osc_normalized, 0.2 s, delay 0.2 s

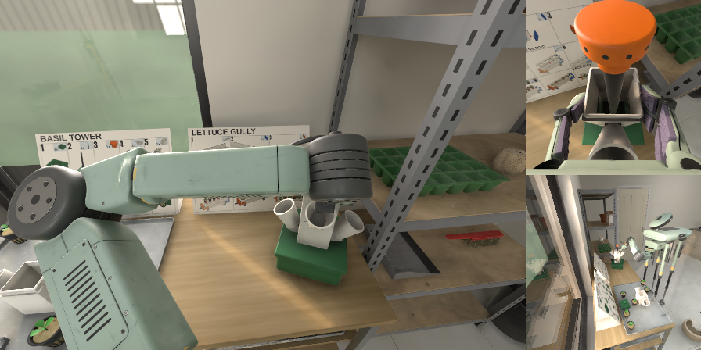R 546 -272 1048, 58 -40 -71, -57 -82 0, 80. Base. Head -18 36. Camera 239 -27 1364, 77 -25 -59, -31 -95 0

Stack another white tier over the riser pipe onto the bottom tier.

[0.000, 0.000, -0.003, 0.000, 0.000, 0.000, -0.55, 0.000, 0.000, 0.000, 0.000, 0.000]
